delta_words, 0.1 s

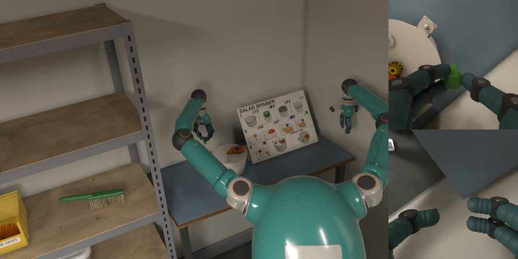R 643 1000 1660, 0 100 0, 15 0 99, 28, tips 0 -23 130, 12 23 131, -12 22 130. L -58 971 1671, 2 100 6, -89 -1 45, 13, tips 0 18 145, 12 -11 146, -12 -14 147. Base. Camera 1170, -5 48 88, 99 11 0

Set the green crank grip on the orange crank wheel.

R right 0 open 1t500500500i500500500m500499500 L right 59 up 9 away 4 cw 17 close 13t500492497i500505498m500507498 B500500500
